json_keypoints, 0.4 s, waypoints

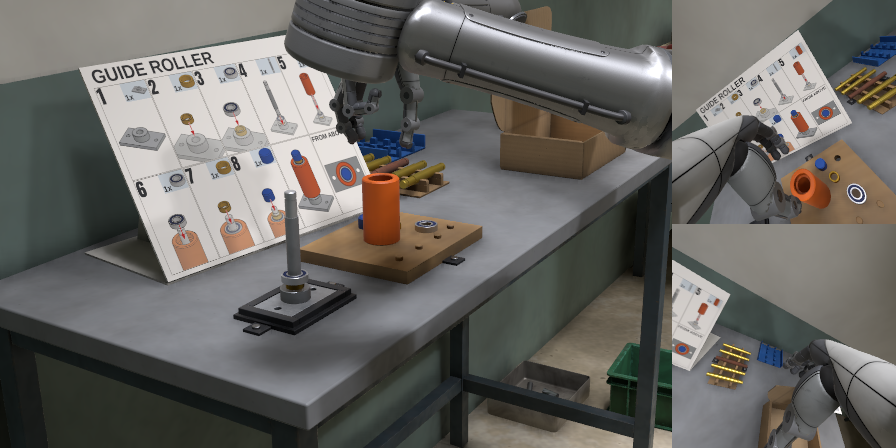R 610 -161 325, 0 0 -100, 98 -18 0, 104, tips 9 -10 133, 25 112 135, 7 113 135, -11 113 131. L 587 198 166, 0 1 -100, -98 -20 0, 61, tips 12 -12 134, 26 -89 135, 7 -90 135, -11 -43 71. Camera -243 1112 446, 67 -67 -31, -71 -70 -4
{"right": {"points": [610.1, -161.7, 444.8, 549.1, -150.2, 324.9, 670.8, -172.6, 324.7], "thumb": [8.8, -10.0, 133.1], "index": [24.9, 112.2, 134.9], "middle": [6.5, 112.7, 135.3], "ring": [-11.4, 113.1, 131.3]}, "left": {"points": [587.7, 196.8, 285.7, 547.5, 189.5, 165.7, 627.2, 205.5, 165.6], "thumb": [12.2, -12.1, 134.2], "index": [25.7, -89.4, 135.2], "middle": [6.7, -89.7, 135.3], "ring": [-10.9, -43.2, 71.0]}}

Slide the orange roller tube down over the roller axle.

{"right": {"points": [609.5, -160.5, 445.3, 548.5, -149.1, 325.4, 670.2, -171.4, 325.2]}, "left": {"points": [586.1, 200.6, 217.3, 546.1, 192.7, 97.2, 626.5, 208.7, 97.4], "thumb": [12.0, -11.4, 134.2], "index": [25.7, -89.8, 135.2], "middle": [6.7, -89.6, 135.4], "ring": [-10.9, -43.2, 70.7]}}
